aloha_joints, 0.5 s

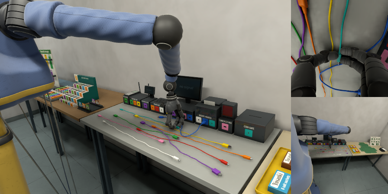R joints 67 69 -98 96 -65 -17 126, 610 -604 3, -2 -11 -99, 98 -17 0, 3, tips 0 -14 158, 15 11 158, -15 12 160. Torso joints 882. Base. Camera -368 -1119 570, 77 56 -31, 57 -82 -9
[1.166, 1.196, -1.703, 1.673, -1.142, -0.293, 2.200, 0.02, 0.000, -0.014, 0.158, 0.015, 0.011, 0.158, -0.015, 0.012, 0.160, 0.882, 0.000, 0.000, 0.000]

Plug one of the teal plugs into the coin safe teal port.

[1.222, 1.232, -1.704, 1.722, -1.194, -0.281, 2.173, 0.00, 0.000, 0.005, 0.145, 0.015, -0.003, 0.151, -0.015, -0.006, 0.150, 0.883, 0.000, 0.000, 0.000]
